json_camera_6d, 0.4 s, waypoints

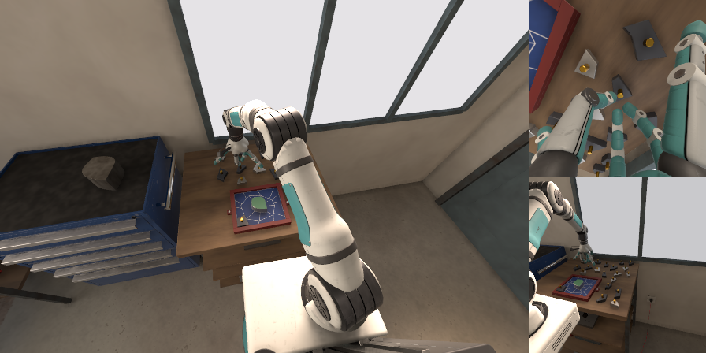R -125 -78 980, 0 62 78, 11 -78 62, 16, tips 0 -17 147, 111 -36 131, 10 13 147, -10 13 147, -113 -36 129. Base. Camera 804, 0 -62 -79
{"arm": {"position": [-0.125, -0.078, 0.980], "rotation": [-0.994, -0.082, 0.066, 0.105, -0.778, 0.619], "gripper": 0.016, "thumb": [0.000, -0.017, 0.147], "index": [0.111, -0.036, 0.131], "middle": [0.010, 0.013, 0.147], "ring": [-0.010, 0.013, 0.147], "little": [-0.113, -0.036, 0.129]}, "base": [0.000, 0.000, 0.000]}

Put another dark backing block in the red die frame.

{"arm": {"position": [-0.125, -0.080, 0.989], "rotation": [-0.993, -0.089, 0.071, 0.114, -0.781, 0.614], "gripper": 0.016, "thumb": [0.000, -0.017, 0.147], "index": [0.113, -0.036, 0.129], "middle": [0.010, 0.013, 0.147], "ring": [-0.010, 0.013, 0.147], "little": [-0.113, -0.037, 0.129]}, "base": [0.000, 0.000, 0.000]}
